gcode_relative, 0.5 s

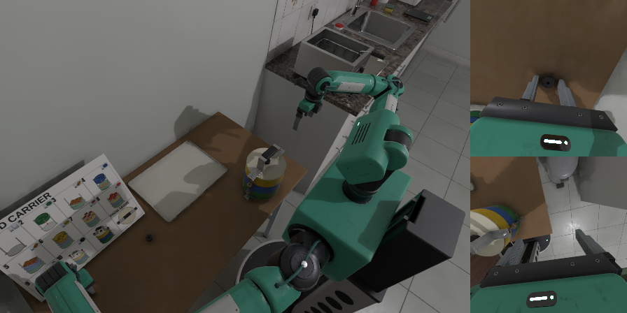R 367 -338 251, 0 0 -100, -4 -100 0, 110. L 536 656 18, 0 0 -100, 4 100 0, 41. Base. Camera 93 538 1034, 36 -52 -78, -76 -65 8

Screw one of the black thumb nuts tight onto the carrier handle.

T2 G91 G1 X0.3 Y-0.1 Z-0.2 A0.0 B0.0 C0.0 S0.6
